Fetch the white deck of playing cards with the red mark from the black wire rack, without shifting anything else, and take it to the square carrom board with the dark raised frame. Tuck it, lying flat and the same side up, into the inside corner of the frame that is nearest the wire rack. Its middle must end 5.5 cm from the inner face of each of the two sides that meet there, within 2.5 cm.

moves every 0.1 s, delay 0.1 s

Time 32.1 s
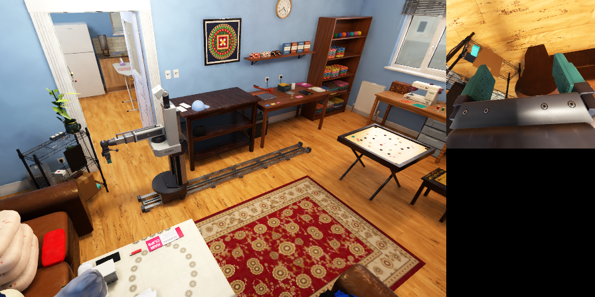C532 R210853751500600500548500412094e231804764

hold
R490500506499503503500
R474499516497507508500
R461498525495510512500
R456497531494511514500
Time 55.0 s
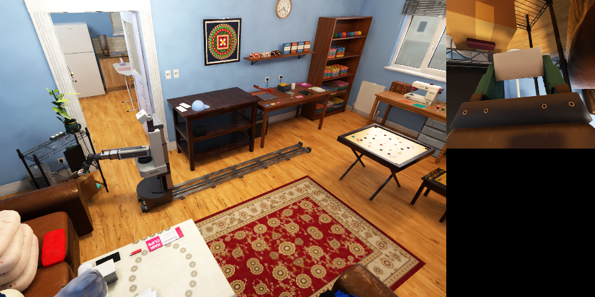C532 R128898764448585488523500403062e178857775

hold
hold
R500498500
R500494500e501494501
R500487500e501488501
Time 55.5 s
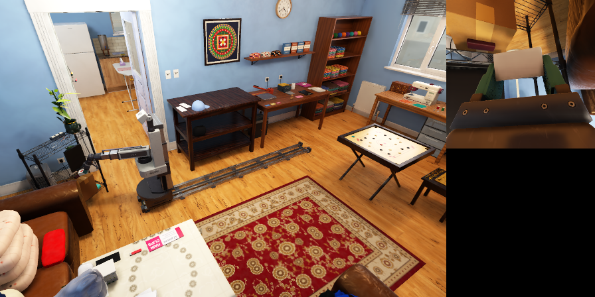C532 R128898764448585488523500403062e178857775

R500480500e501481501
R500474500e502477501
R500469500e504476502
R501469500e504476502
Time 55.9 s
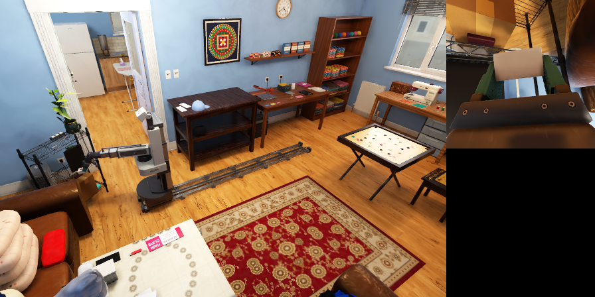C532 R128891764448585488523500403062e178850775

R501470500e503476502
R500470500e501476501
R500471500e500476501
R500471500500500498500e501476501
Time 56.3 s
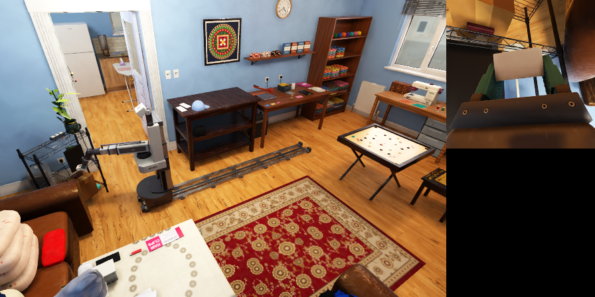C532 R128880764447584488523500403062e179840775

R500471500e501476501
R500471500e501476501
R500471500e501476501
R500471500e501476500
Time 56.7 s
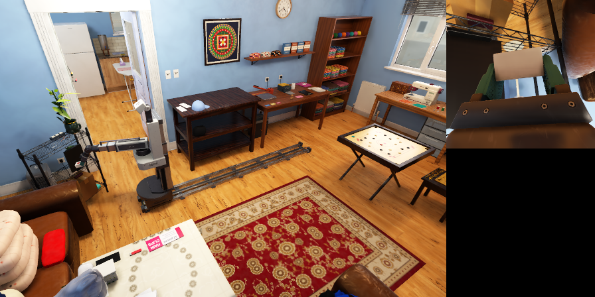C532 R128870764447584487523500403062e179830775

R500474500e499476500
R500480500e498478500
R500487500e498486500
Re499495500
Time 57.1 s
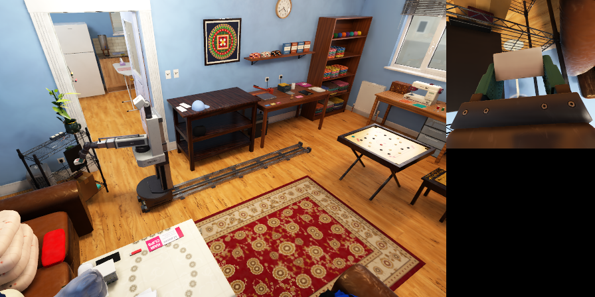C532 R128861764448585488523500403062e178820775

hold
R500501500
hold
hold
B498500501
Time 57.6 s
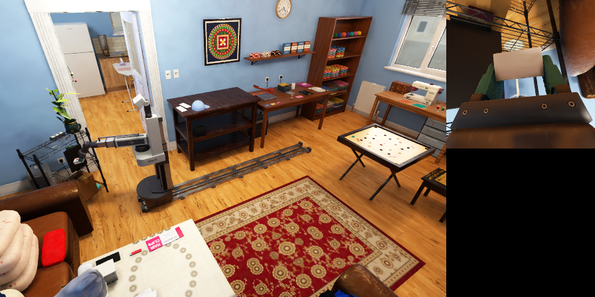C532 R128860764448585488523500403062e178819775

B496500502
B492500505
B489500508
B484500511
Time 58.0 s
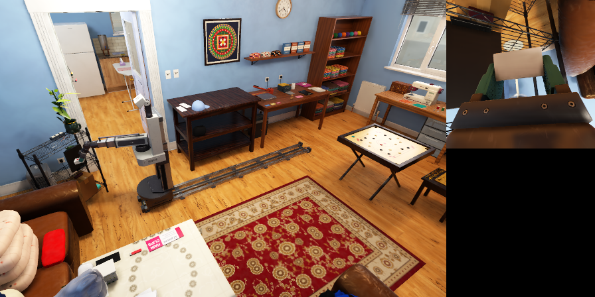C532 R130860763449585487523500403062e180819775

B480500514
B476500517
B472500519
B468501521
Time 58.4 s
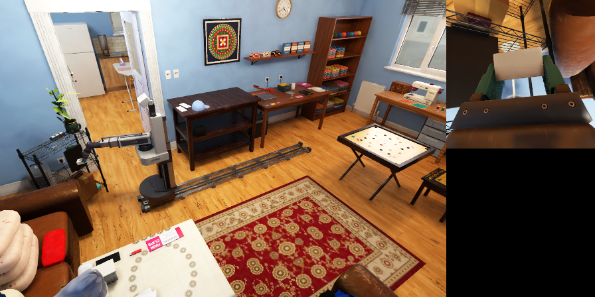C532 R139860761449585485527500404062e188819775

B464502525
B460502527
B457503529
B453505531
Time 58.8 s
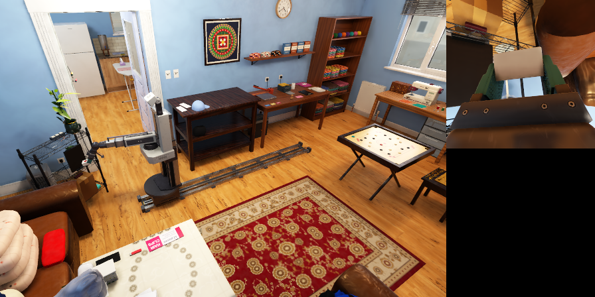C532 R156860757450585482534500406062e204819774

B449507533
B446508535
B442510538
B440512539
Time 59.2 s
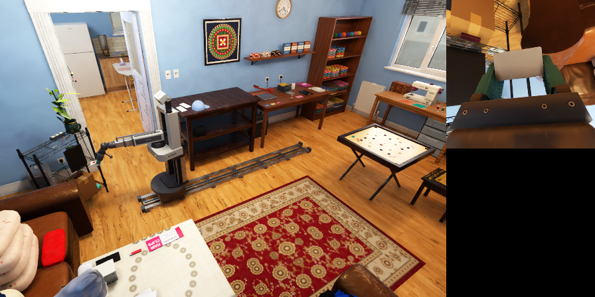C532 R181860752452585477543500410062e227819774

B438514540
B436517541
B433520543
B432522544
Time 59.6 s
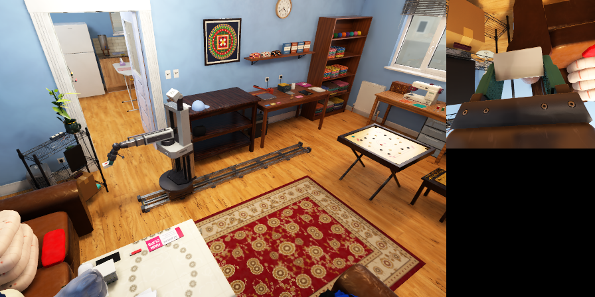C532 R214860748455585472553500415062e257819775

R500500501 B431525545
B431528545
B429531546
B430534546
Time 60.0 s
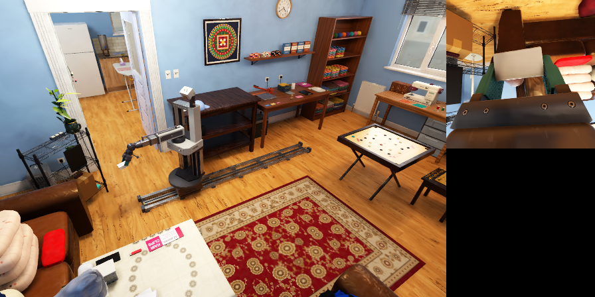C532 R255860745459585466564500423062e294819778

B432536546
B433538546
B435540547
B437542546
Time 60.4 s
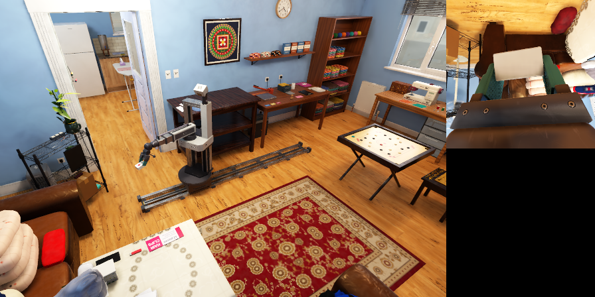C532 R300860745464585461574500432062e334819783

B439543545
B442545544
B445546544
B447547544
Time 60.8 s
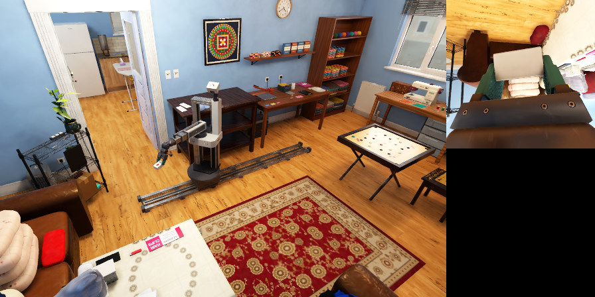C532 R346860747470585456582500443062e375819789

B450546542
B454545540
B458545539
B462544537
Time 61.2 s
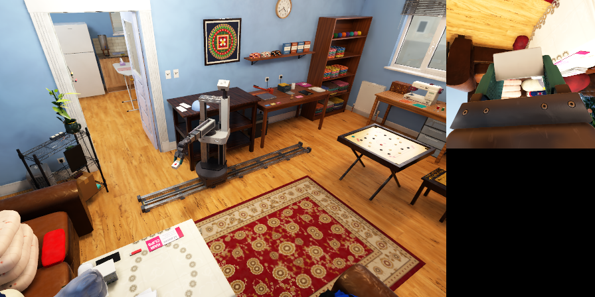C532 R389860751476585453589500454062e413819796

B465542535
B468540533
B471538531
B474537530
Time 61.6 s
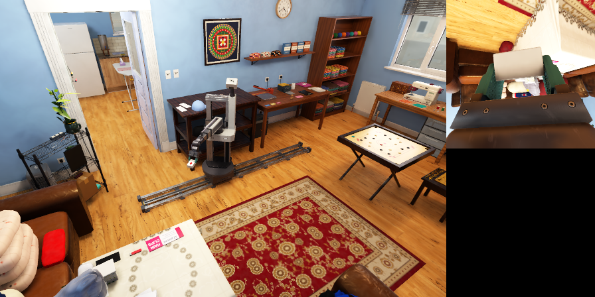C532 R426860755481585451593500463062e445819803

B478534527
B480530525
B482527522
B485525520
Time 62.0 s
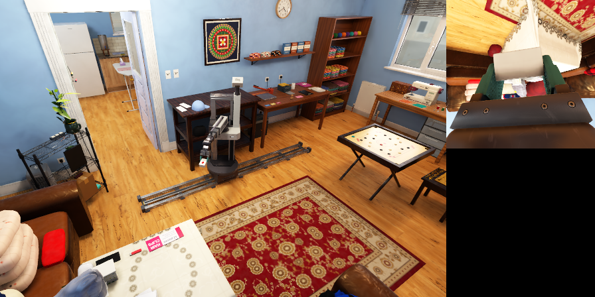C532 R455860760485585449596500471062e469819808

B488522517
B490518514
B493514511
B495510508
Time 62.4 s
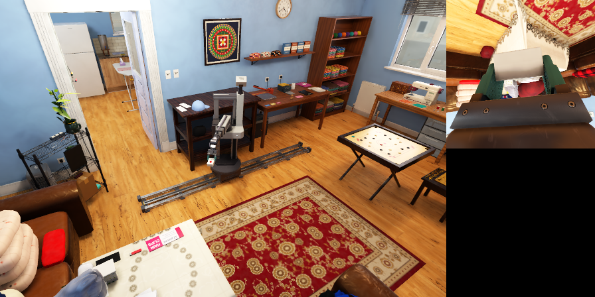C532 R473860763487585449597500476062e485819812

B496507506
hold
B499502502
B498503503
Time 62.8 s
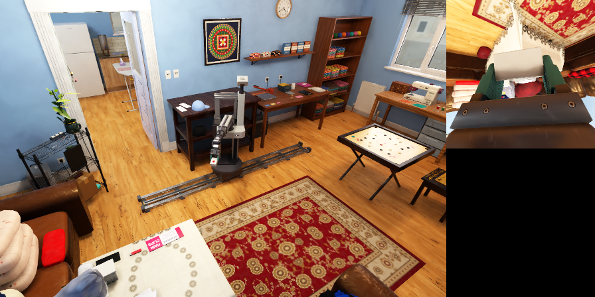C532 R479860764488585448597500478062e490819813

B496507505
B495512508
B493515512
B490518515
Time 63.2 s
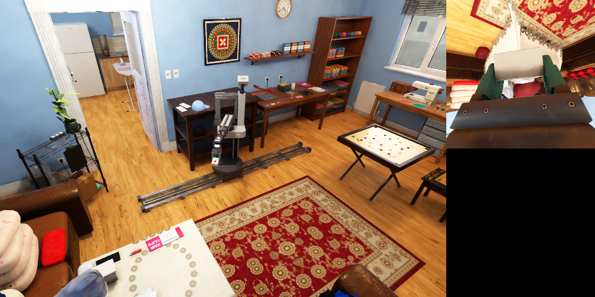C532 R484860765489585448598500479062e494819814

B489522518
B489526520
B487530522
B485534525
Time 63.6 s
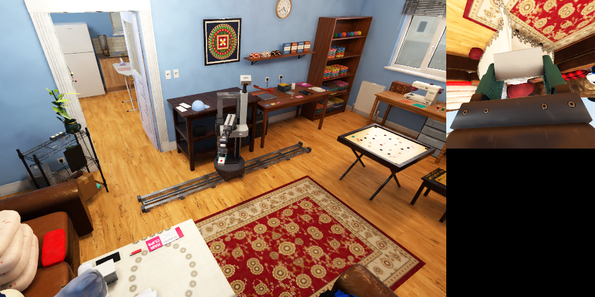C532 R501860768492585448599500484062e509819818

B485537527
B484541530
B484545532
B484549534
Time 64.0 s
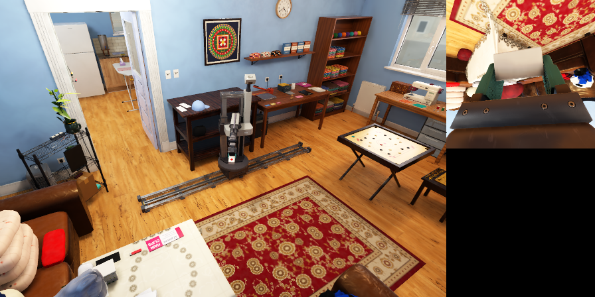C532 R529860775496585447600500492062e533819826

B484552536
B484556537
B485560539
B486563541
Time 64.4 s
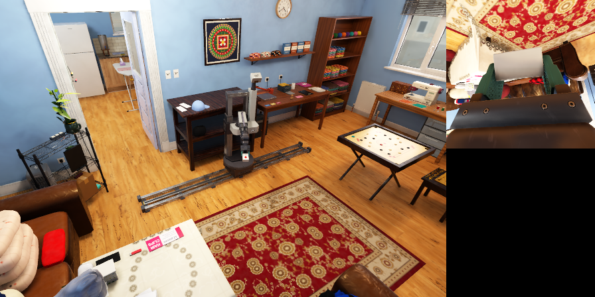C532 R567860786501585447600500502062e565819837

B487566542
B489568543
B491572545
B493574546
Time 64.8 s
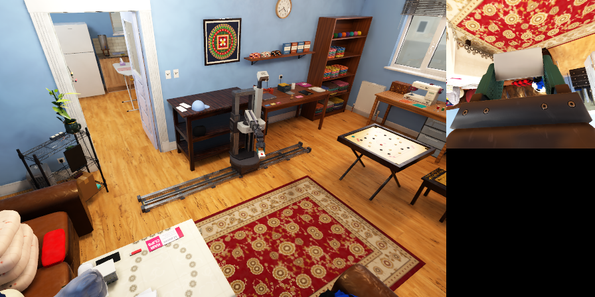C532 R612860802508585448599500515062e604819853

B495576546
B497577547
B500578547
B503578548
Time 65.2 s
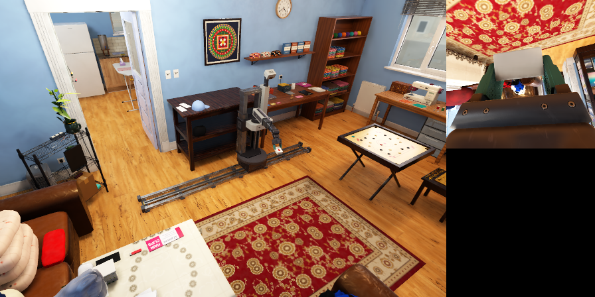C532 R662860823515585449596500528062e648819872

B506578548
B508577547
B511576547
B514574546
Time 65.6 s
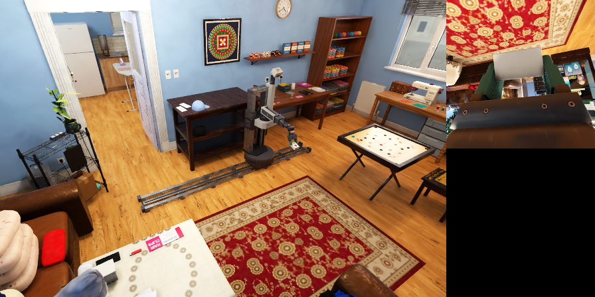C532 R713860848522585452591500541062e692819895

B516572545
B517571545
B519568544
B521564542
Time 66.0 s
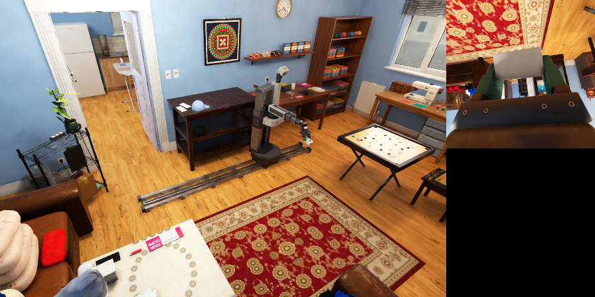C532 R760860875528585455585500553062e733819918

B522561541
B523558540
B523554538
B524551536
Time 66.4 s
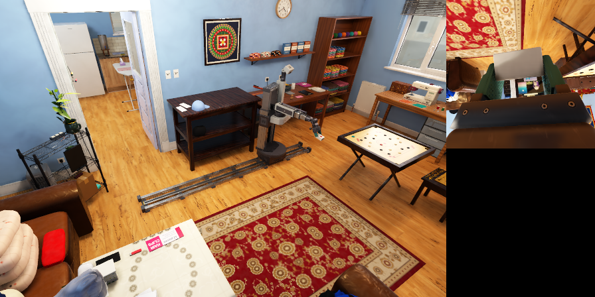C532 R801860901533585459578500563062e769819941

B524547534
B523543532
B521538530
B520534527
